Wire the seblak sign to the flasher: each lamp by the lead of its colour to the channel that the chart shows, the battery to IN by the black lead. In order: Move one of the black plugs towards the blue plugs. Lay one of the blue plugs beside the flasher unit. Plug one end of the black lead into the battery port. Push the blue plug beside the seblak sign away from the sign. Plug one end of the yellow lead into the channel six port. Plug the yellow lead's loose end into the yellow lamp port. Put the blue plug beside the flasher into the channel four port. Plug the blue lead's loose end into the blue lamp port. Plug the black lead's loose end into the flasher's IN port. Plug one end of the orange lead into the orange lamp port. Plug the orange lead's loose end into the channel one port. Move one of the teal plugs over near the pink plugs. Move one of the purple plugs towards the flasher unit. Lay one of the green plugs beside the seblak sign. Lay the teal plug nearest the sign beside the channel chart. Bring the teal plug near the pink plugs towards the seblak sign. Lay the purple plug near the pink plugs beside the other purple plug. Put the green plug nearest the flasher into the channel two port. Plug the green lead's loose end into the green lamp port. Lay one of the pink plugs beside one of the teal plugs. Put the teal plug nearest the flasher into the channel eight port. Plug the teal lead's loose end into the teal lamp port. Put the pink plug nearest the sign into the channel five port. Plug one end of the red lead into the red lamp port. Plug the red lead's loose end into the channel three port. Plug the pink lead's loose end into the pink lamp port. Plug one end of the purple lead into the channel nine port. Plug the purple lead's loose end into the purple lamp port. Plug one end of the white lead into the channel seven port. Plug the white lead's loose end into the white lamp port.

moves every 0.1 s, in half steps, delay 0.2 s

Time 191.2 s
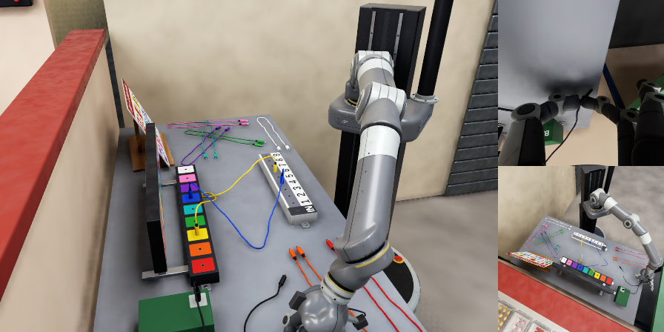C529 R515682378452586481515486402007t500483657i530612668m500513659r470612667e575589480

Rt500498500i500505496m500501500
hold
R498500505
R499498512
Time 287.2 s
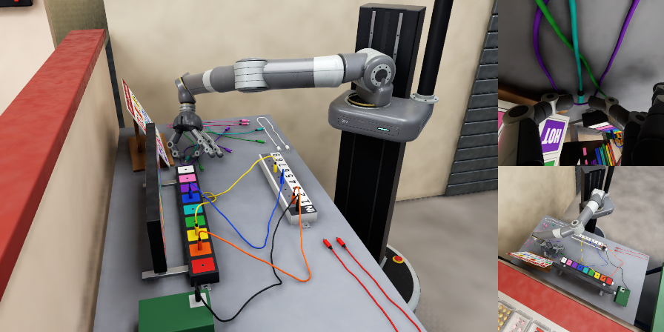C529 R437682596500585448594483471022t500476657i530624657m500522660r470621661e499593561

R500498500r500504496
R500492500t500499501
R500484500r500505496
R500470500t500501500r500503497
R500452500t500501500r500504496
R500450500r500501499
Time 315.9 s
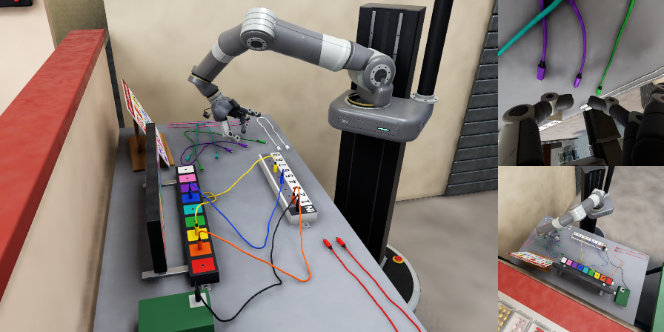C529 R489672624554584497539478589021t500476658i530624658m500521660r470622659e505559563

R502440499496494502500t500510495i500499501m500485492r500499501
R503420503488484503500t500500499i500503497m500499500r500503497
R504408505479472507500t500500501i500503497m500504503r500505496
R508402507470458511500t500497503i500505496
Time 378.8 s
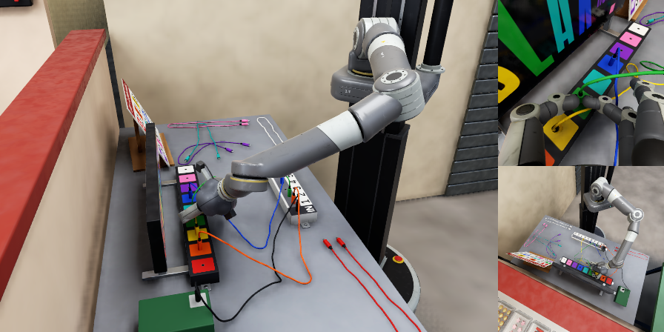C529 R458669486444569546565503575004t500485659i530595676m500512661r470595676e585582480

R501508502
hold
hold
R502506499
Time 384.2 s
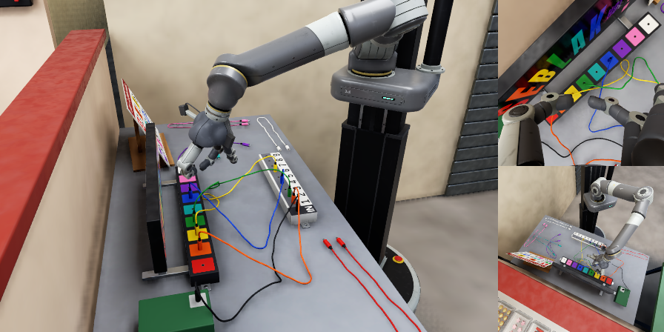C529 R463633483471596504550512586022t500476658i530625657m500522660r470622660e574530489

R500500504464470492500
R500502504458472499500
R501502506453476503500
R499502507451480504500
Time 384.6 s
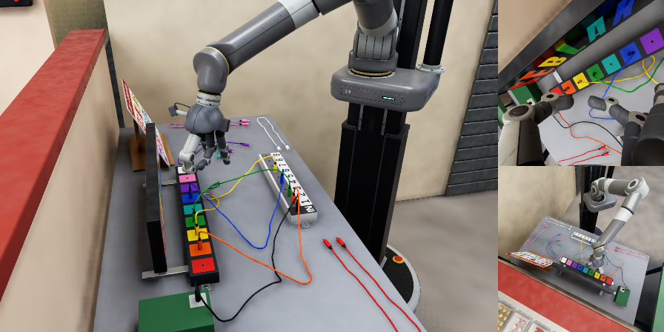C529 R463633483481594471531533589022t500476658i530625657m500522660r470622660e559514503

R499504507450482505500
R500504504453484503500
R498504505461488502500
R499502503472494501500
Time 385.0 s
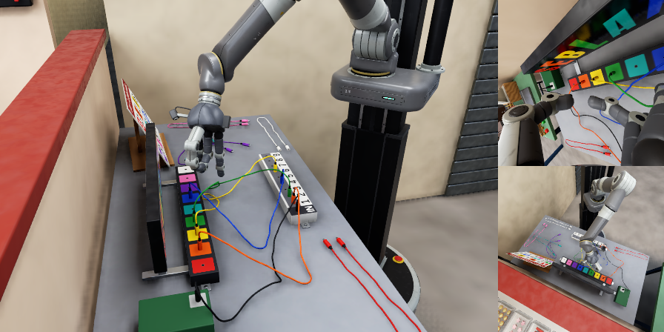C529 R463633484484577438517564575022t500476658i530625657m500522660r470622660e543509519

R501504502e475506522
Re490502511
hold
hold
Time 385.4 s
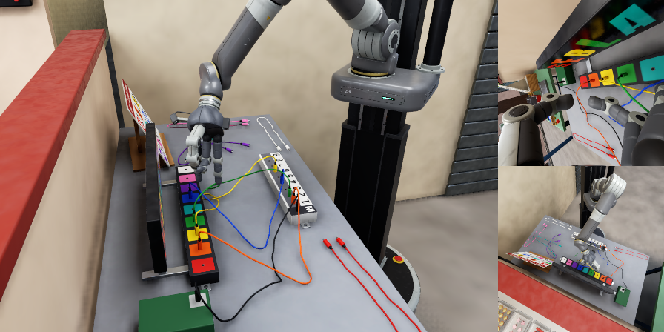C529 R462633484485568429514573567022t500476658i530625657m500522660r470622660e537510524

hold
R500490500t500503500m500497500r500503497
R501476502t500504498i500498502m500493497r500502498
R501454508500498500500t500503500i500501500m500497500r500503497
R502432519502498499500t500505497i500497502m500492496r500502498
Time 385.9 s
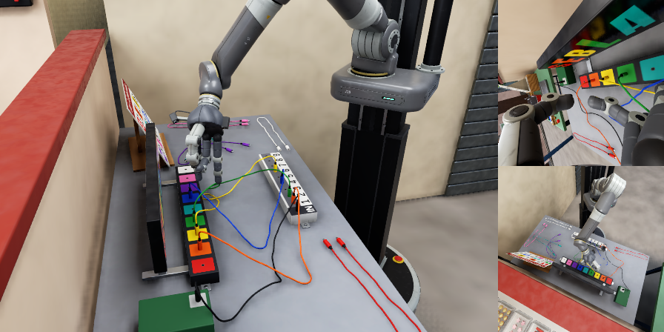C529 R463630484485569429514573567018t500478658i530624657m500519660r470621660e538509525

R505414546507498497500t500500501i500500499m500501502r500504496
R508404573511496495500t500503499i500498502m500494498r500502498
R511402603514494492500t500499501i500503497m500504502r500505496
R512408624517492490500t500499501i500503497
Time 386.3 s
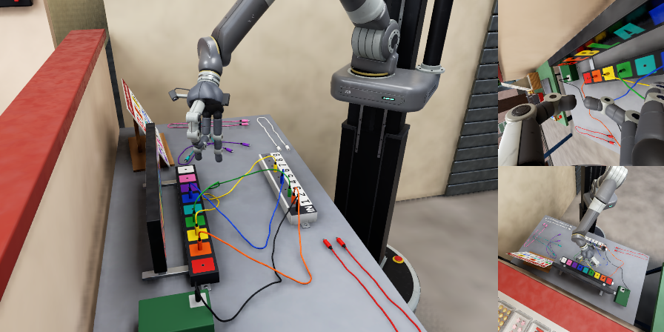C529 R464613494487572432514569571012t500480657i530620662m500515659r470620661e546497533

R511424637519490489500i500505496
R512442639518490487500r500504496
R512468639520490487500i500505496e492492532
R512488635520490487500i500504496
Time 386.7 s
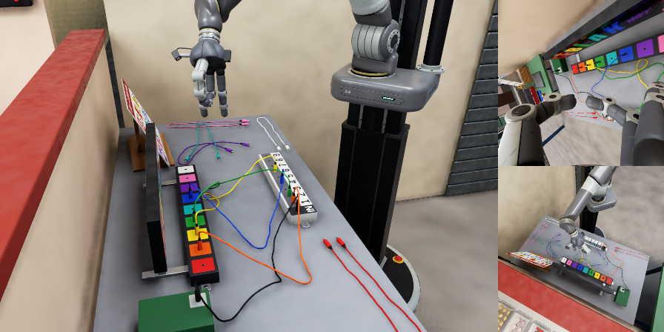C529 R467596523496581442515558580015t500480658i530621660m500518660r470623659e552487546

R513498632518490487500i500502498r500504496
R512500635518490487500r500503497
R512500635518490487500
R512502635518490487500
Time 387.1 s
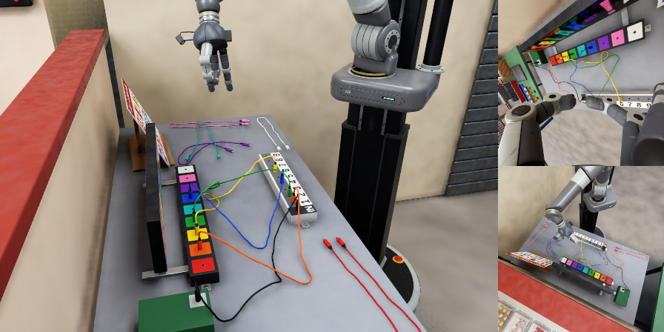C529 R470594553506588454514545588016t500479658i530624657m500518660r470622660e547487552

R514508634518490487500
R514518634518490487500r500503497
R514538634518492487500
R511560633518492487500
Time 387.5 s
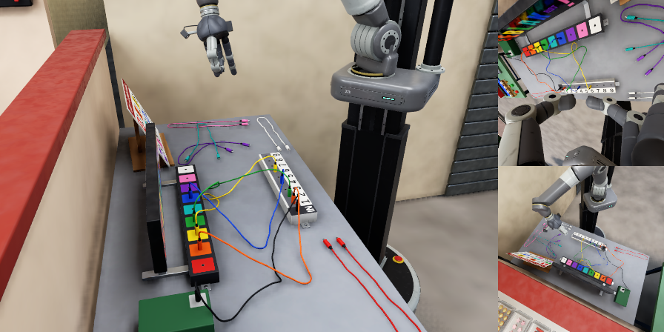C529 R474596583517593466511532594016t500479658i530625657m500518660r470621661e539491559

R511580633518490487500r500503497
R513594632518490487500
R514600634518492487500
R514602634518492487500r500503497
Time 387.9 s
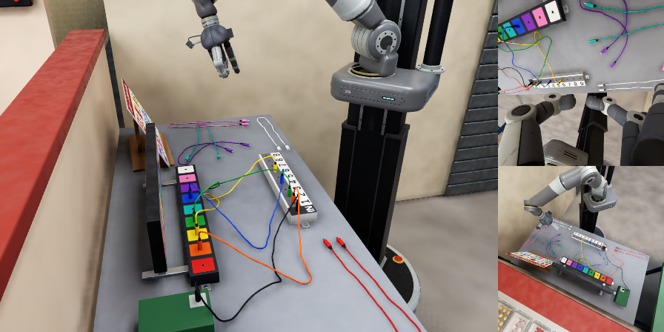C529 R477612612528594480506519598016t500479658i530625657m500518660r470619662e523504567

R514606638519490489500
R515608640519490489500r500503497
R516606638518492487500r500503497
R514604634517492488500
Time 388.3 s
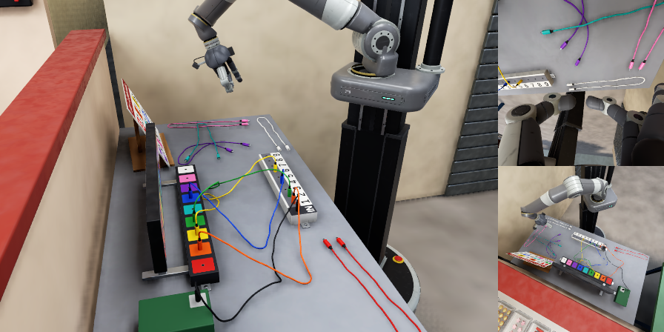C529 R480635643539592494501506600016t500479658i530625657m500518660r470617663e508525579

R512602626517490490500
R511600613516492491500r500506495
R510592585513494494500r500506495
R507580560509494496500
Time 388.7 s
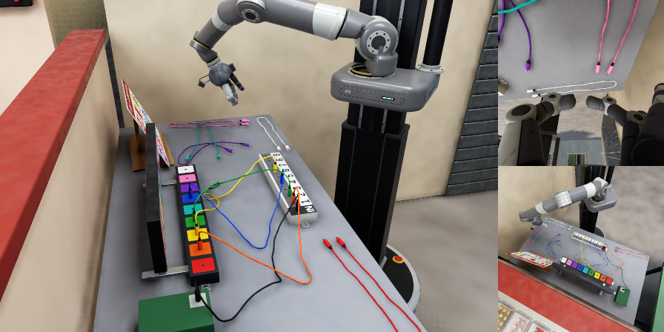C529 R483657671548587506496495600016t500479658i530625657m500518660r470616665e502550596

R503556531r500505496
R502536510r500505496
R500516500r500505496
Rr500504496
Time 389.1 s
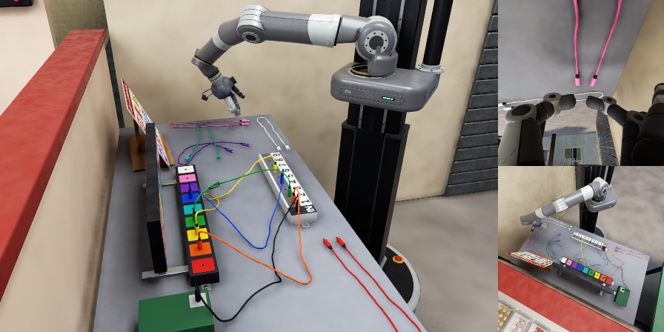C529 R484670680550586510493492599016t500479658i530625657m500518660r470620661e502563603

hold
Rr500503497
R502504499r500503497
R513518499501498502500
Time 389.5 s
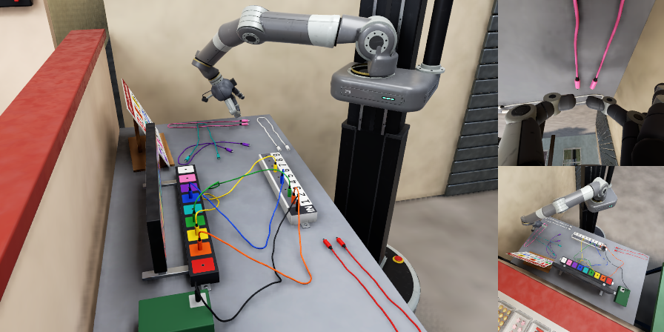C529 R484670679550586511493492599016t500479658i530625657m500518660r470621660e502563602

R523534496501496502500
R523540498501494502500
R519540498499494503500r500503497e498512490
R513532499
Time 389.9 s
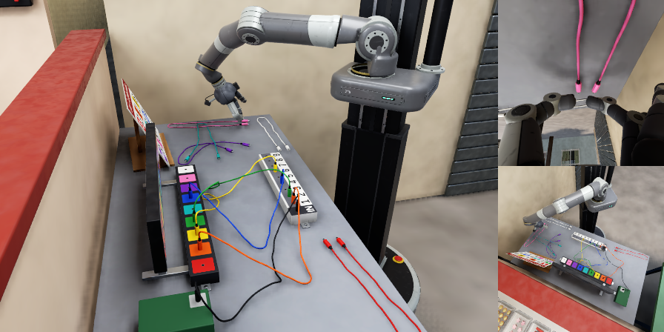C529 R488677679548587512490491599016t500479658i530625657m500518660r470620661e501564601

R504522498
R500514500r500503497
R500510500
Rr500503497
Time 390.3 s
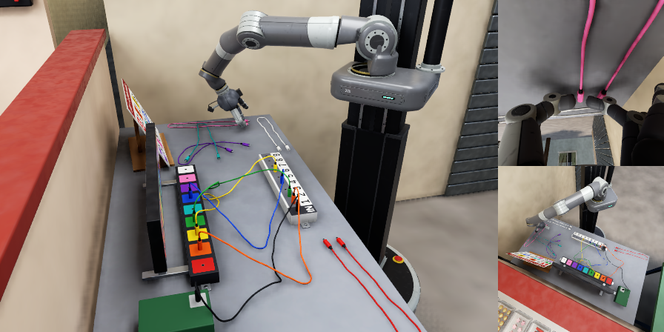C529 R489682679548587513489492599016t500479658i530625657m500518660r470619662e501567601

Rr500506494
hold
R500500500
Rt500504500m500496500
Rt500505500
Rm500495500
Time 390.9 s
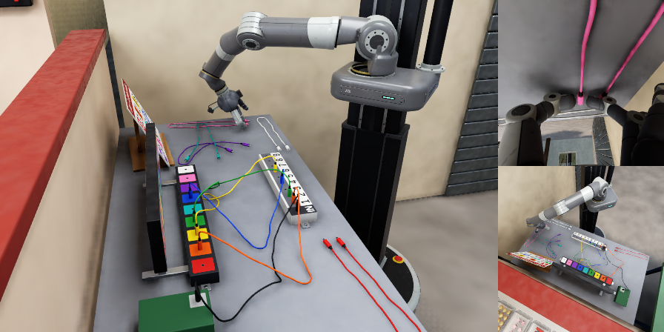C529 R489683679547587513489492599016t500479658i530625657m500518660r470619662e501568601

Rt500504500m500495500
Rt500504500m500495500
Rm500495500
Rt500502498i500499501m500495497
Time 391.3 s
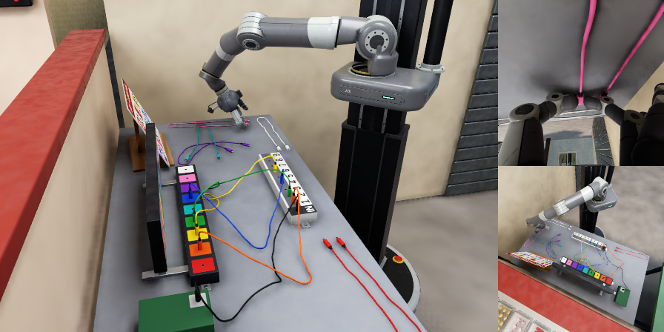C529 R489683679547587513489492599005t500484658i530625657m500513660r470619662e501568601

Rt500509493i500494505m500484489r500503498
Rt500515489i500493506m500474481r500499501
Rt500518487i500493506m500471478r500495504
Rt500519487i500492506m500470478r500492506
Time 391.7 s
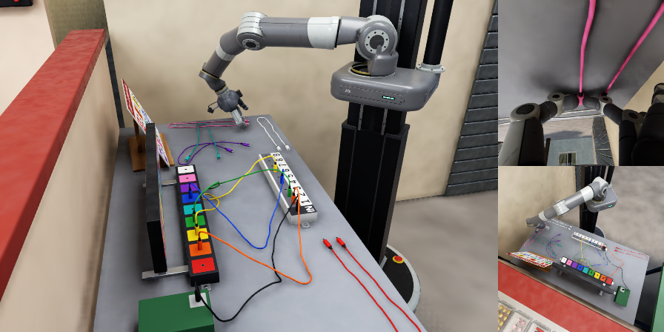C529 R489683679547587513489492599005t500484658i530622659m500512660r470620662e501568601

Rt500520486i500492506r500492506
Ri500492506r500494505
Ri500492505r500493504
Ri500492505r500496503
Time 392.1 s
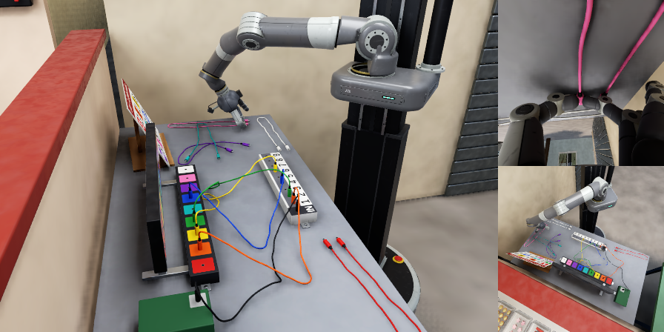C529 R489683679547587513489492599004t500484659i530613666m500512660r470612667e501568601

hold
R501500497500500500500i500492505
hold
hold
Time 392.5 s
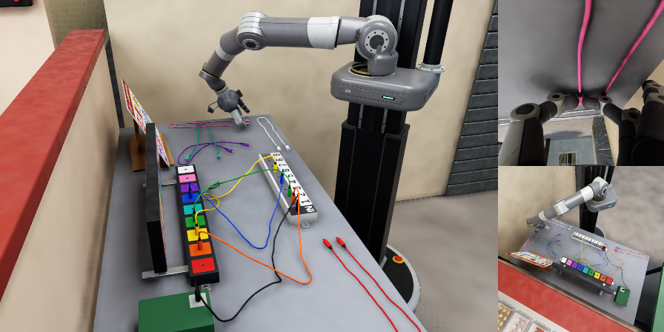C529 R489683679547587513489491599004t500484659i530611668m500512660r470606672e501567601

R501490497
R501478497
R499454498i500492505
R500434500i500494504
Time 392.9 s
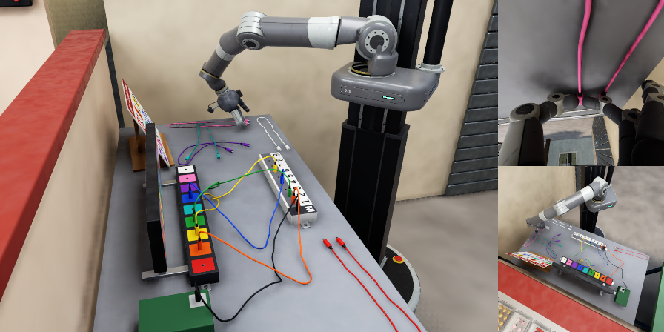C529 R489681679547587513489491599004t500484659i530608670m500512660r470607671e501565600

R499426494499504503500
R500432485498510510500
R497450460497522523500i500501499m500471479
R496468432496536535500
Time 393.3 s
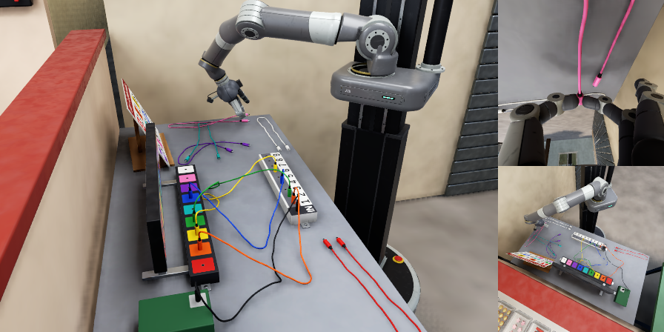C529 R489667678545588512491491599004t500484659i530601674m500512660r470607671e501552597

R491482406498550540500
R483492389500560544500i500499500
R474498382502564534500i500497501
R464500385503566521500e507474412
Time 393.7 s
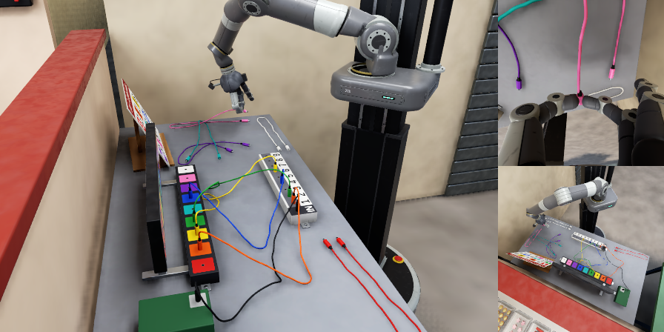C529 R487661661521598501524494597004t500484659i530602673m500512660r470607671e506531587

R449500391500568504500i500496502
R439500398496566491500i500496502
R430502407486562478500
R426504417477560469500e477562521
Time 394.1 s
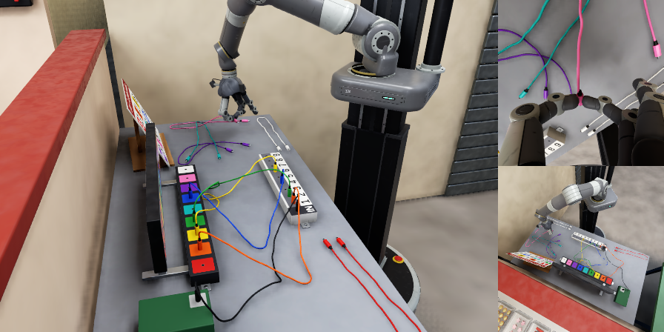C529 R477661635508600495570498571004t500484659i530598675m500512660r470607671e505532568

R432506436474552466500e476564563
R440510450472542467500
R453522459472532471500
R468538473478522479500
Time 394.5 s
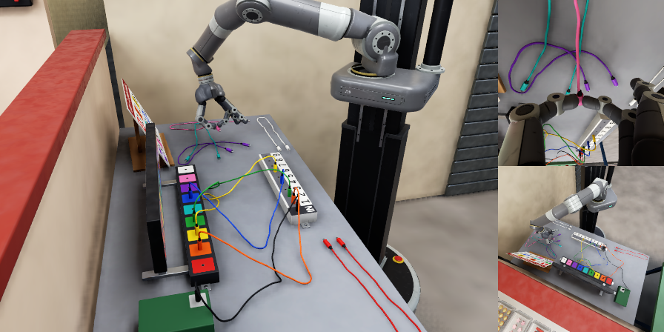C529 R462662618525593474592486537004t500484659i530596676m500512660r470607671e500547576

R481550487486514489500
R494556496492506497500
R501554502
R502544504
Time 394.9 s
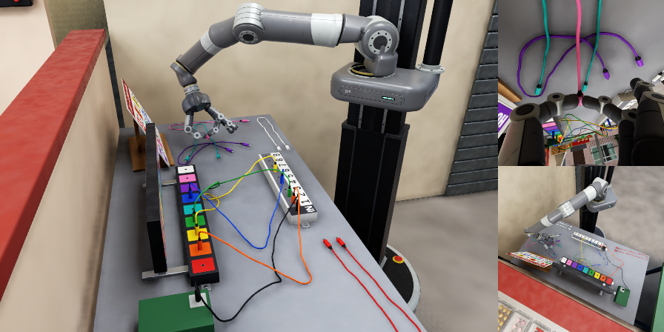C529 R455671612532585458594476525004t500484659i530596676m500512660r470607671e498563587

R499532503
R500522500
R501516502
R501510502
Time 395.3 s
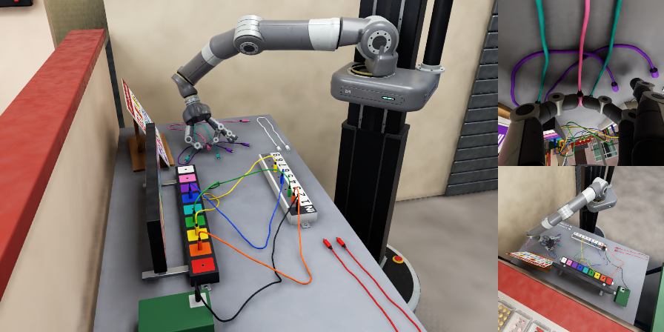C529 R455679612532584457594477525004t500484659i530596676m500512660r470607671e498570589

R501504502
R500502500
hold
hold
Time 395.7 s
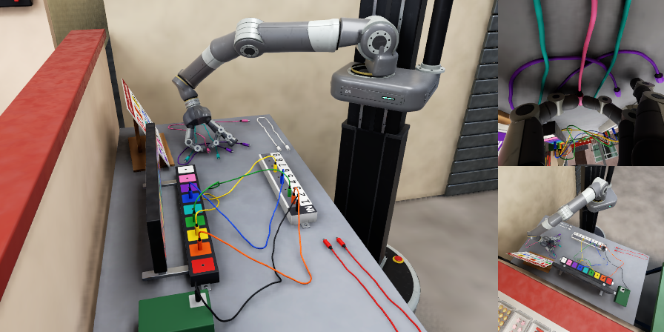C529 R456681612532584457594478525004t500484659i530596676m500512660r470607671e499571589

hold
Rt500512492m500483490
Rt500501499m500498499
Rt500499500m500501500
Rt500497500m500503500
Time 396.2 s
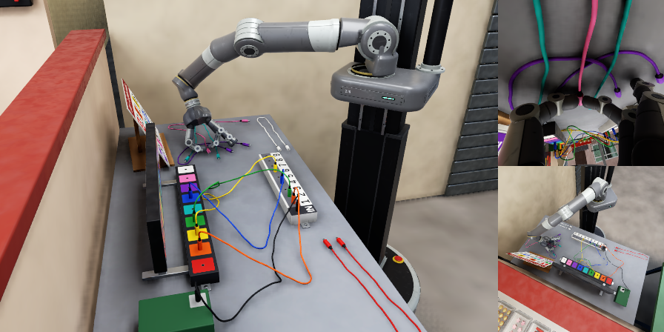C529 R455682612532584457594478525004t500484659i530596676m500512660r470607671e499571589

Rt500495500m500504500
Rt500492500i500507497m500507500r500504497
Rt500493499i500517491m500508500r500508495
Ri500517490r500506495
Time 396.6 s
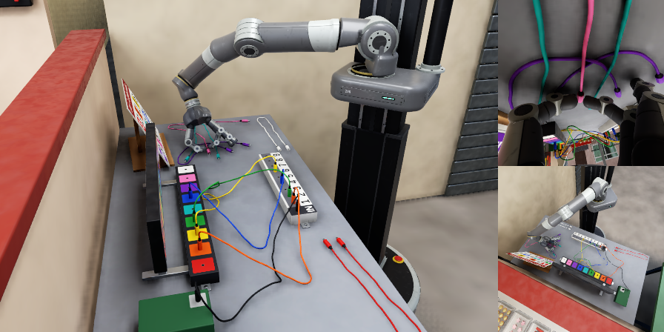C529 R455682612532584457594478525012t500480659i530597676m500515660r470608670e499571589

Rt500498499i500514491r500512491
Rr500510492
Ri500507494r500510492
Ri500511491
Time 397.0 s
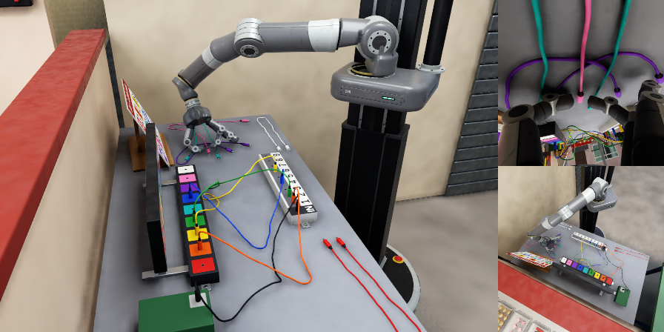C529 R455682612532584457594478525022t500476658i530613667m500521660r470619662e499571589

R500498500r500505496
Ri500510491
Ri500505496
R500498500
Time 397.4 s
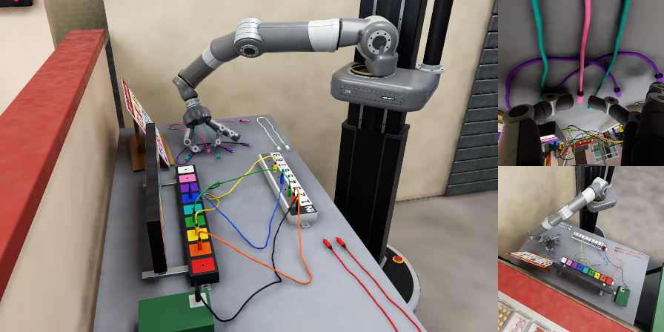C529 R455681612532584457594478525022t500476658i530622659m500522660r470623658e499570589

R500492500i500503497r500502498
R500482500i500501499
R502468499
R502452499
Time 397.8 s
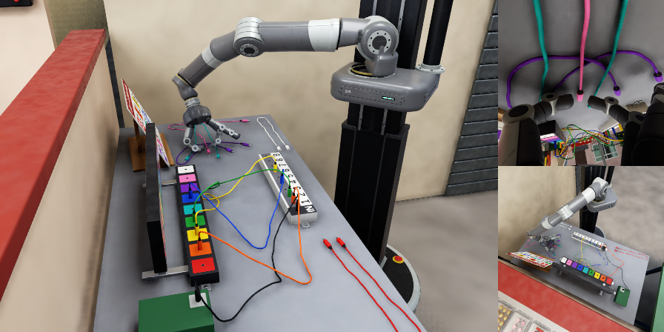C529 R455679612531584457594478525022t500476658i530625657m500522660r470623659e498569589

R500452500
R500474500
hold
hold
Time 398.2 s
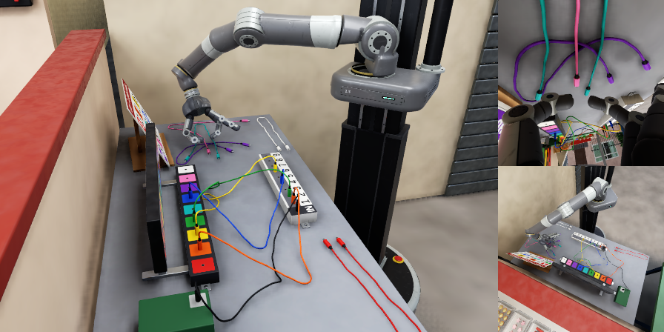C529 R456671612531585457594478525022t500476658i530625657m500522660r470623659e498562587

hold
R509498496496502502500t500502500m500497499r500502498
R517496490493506503500t500507497i500496503m500489495r500499501
R534496483485510507500t500503499i500499500m500496498r500502498
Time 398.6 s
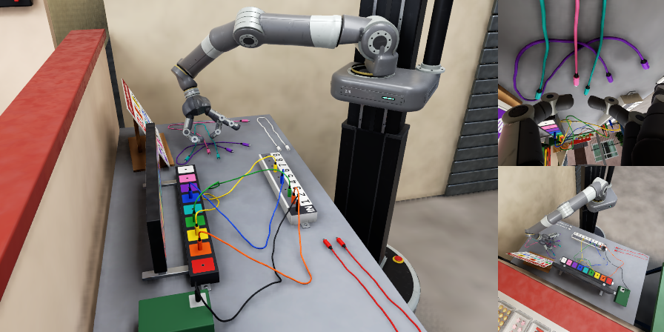C529 R456671612531584456594478525022t500476658i530625657m500521660r470623659e499561587

R547496477478514510500t500509496i500495504m500487494r500499501
R541496479480514509500t500499501i500502498m500500502r500503497
R527498486487508506500t500504499i500497503m500493498r500499500
R514500492t500497502i500504497m500508504r500503497
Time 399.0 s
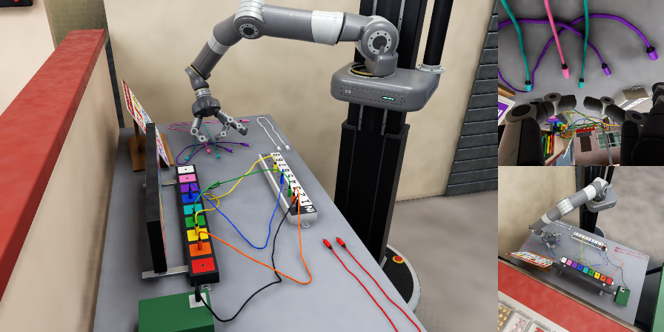C529 R464670607521579443598487518005t500482655i530621660m500511656r470621660e500553588

Rt500498502m500507503r500505496
Rr500505496
Rr500505496
R500502500
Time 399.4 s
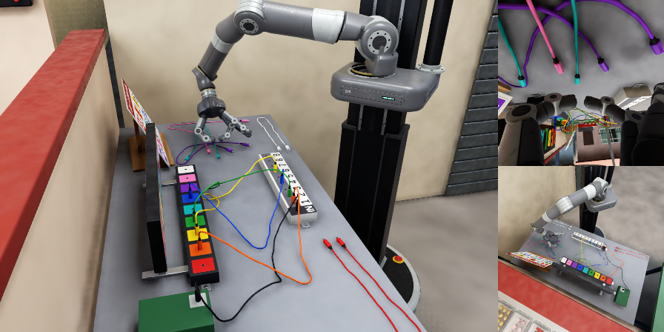C529 R466670606519578440598489517014t500480658i530625657m500517660r470623658e500552588

R500518489501500497500
R501534478503500497500
R502542475505500496500r500502498
R502540479505500496500
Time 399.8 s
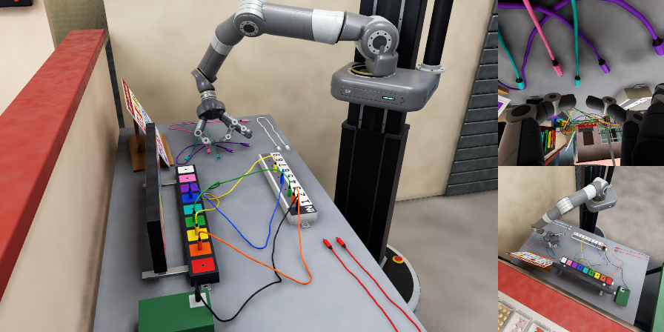C529 R466674604521578441598487517015t500480658i530625657m500518660r470623659e499555587

R502532490
R501524497
R500516500
R500510500
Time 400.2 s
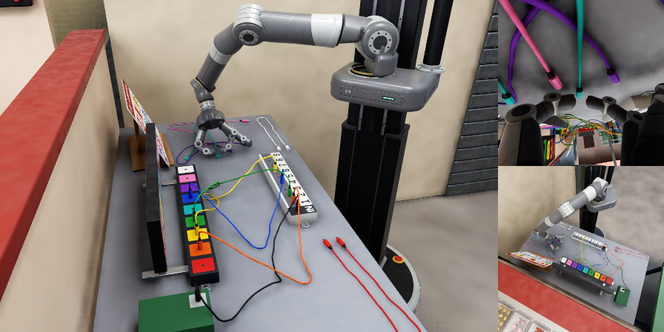C529 R466681601523579443597484517016t500479658i530625657m500518660r470623659e498561585

hold
hold
Rt500504500m500496500r500502498
Rt500505500m500495500
hold
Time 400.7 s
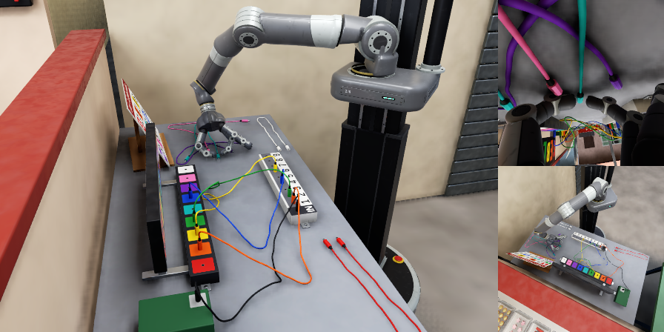C529 R466683601522579443597485517015t500480658i530625657m500518660r470623659e498562585

Rt500504500m500495500
Rt500504500m500495500
Rm500495500
Rt500502498i500499501m500494497r500502498
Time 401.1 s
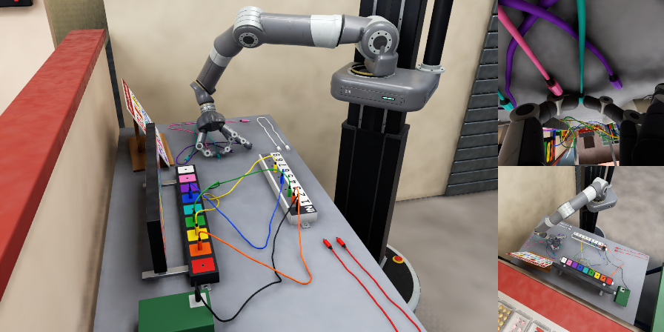C529 R466683601522579443597485517005t500485658i530625657m500513661r470622659e498562585

Rt500509493i500496503m500483489r500499501
Rt500516488i500492507m500473480r500496504
Rt500518487m500471478r500492506
Rt500520487i500492506m500469477r500491507
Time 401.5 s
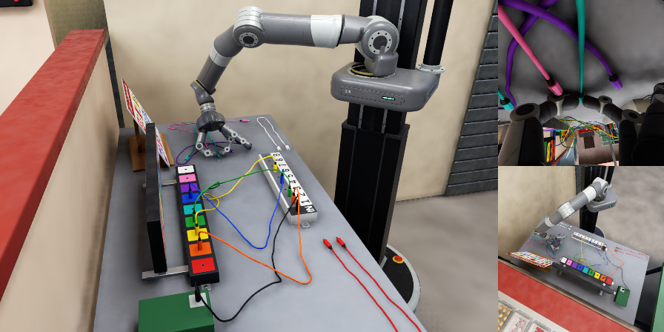C529 R466683601522579443597485517004t500485658i530621660m500512661r470620661e498562585

Ri500492506r500492506
Rt500520486i500492506r500492505
Ri500492505r500494504
Ri500492505r500495503
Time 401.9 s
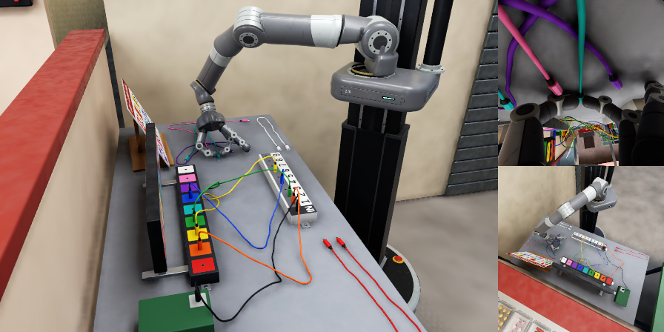C529 R466683601522579443597485517004t500485659i530613667m500512661r470610669e498561585

Rr500494503
Ri500492505r500495503
hold
R500502500498500501500i500492505r500495502
